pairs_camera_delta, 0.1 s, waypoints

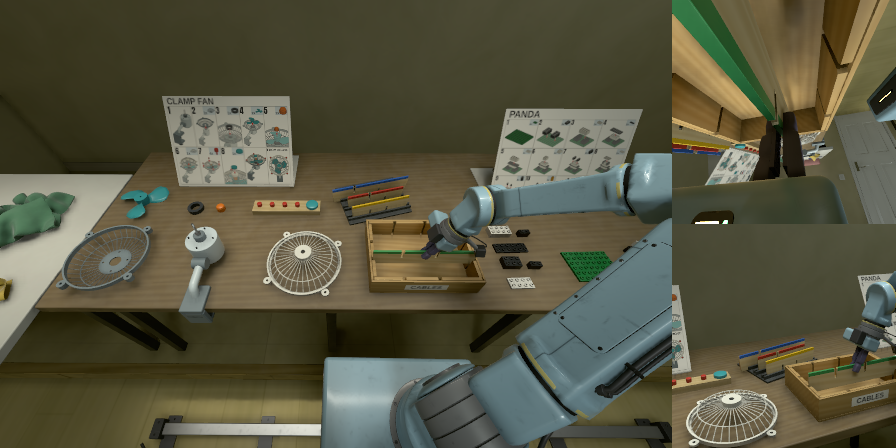R 233 76 703, -41 59 69, -1 76 -65, 4. Camera 674, 0 -65 -76

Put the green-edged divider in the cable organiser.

position x=+0 y=+4 z=+4 rotation rx=+0.2 ry=-0.3 rz=+0.4 grip=-4
